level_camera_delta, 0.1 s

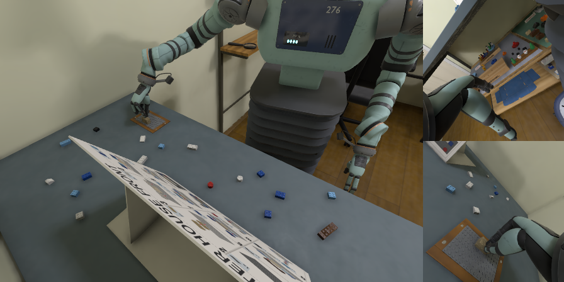R -270 451 639, -1 100 0, -65 -1 -76, 0, tips 12 33 106, 14 41 105, 5 37 60. L 473 645 453, 0 100 0, 40 0 92, 81, tips 13 10 103, 18 -89 104, 3 -90 105. Base. Camera 1286, -3 68 73, 100 4 0

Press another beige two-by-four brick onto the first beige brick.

R500512501501500499501t501510497i501492497m500500498 L500500500500500500500 B500500500
